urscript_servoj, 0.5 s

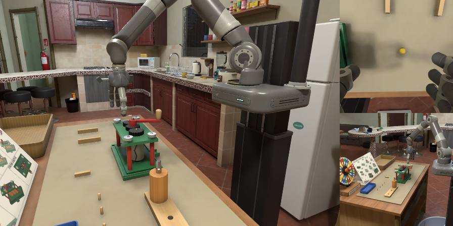R joints 52 34 18 103 -33 50 59, 485 -360 166, 0 -8 -100, -9 -99 8, 116, tips 0 -74 177, 30 66 178, 0 65 178, -30 67 178. Torso joints 853. Base. Camera 754 646 412, -46 -85 -26, -88 47 0
servoj([0.9154, 0.6021, 0.3101, 1.8029, -0.5793, 0.8672, 1.0347])
rq_move(61)
set_thumb([0.000, -0.074, 0.177])
set_index([0.030, 0.066, 0.178])
set_middle([0.000, 0.065, 0.178])
set_ring([-0.030, 0.067, 0.178])
set_torso([0.853])
set_base([0.000, 0.000, 0.0000])

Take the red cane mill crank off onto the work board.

servoj([0.8926, 0.4378, 0.3558, 1.8554, -0.5203, 1.0183, 0.9766])
rq_move(121)
set_thumb([0.000, -0.058, 0.176])
set_index([0.030, 0.043, 0.178])
set_middle([0.000, 0.043, 0.178])
set_ring([-0.030, 0.045, 0.178])
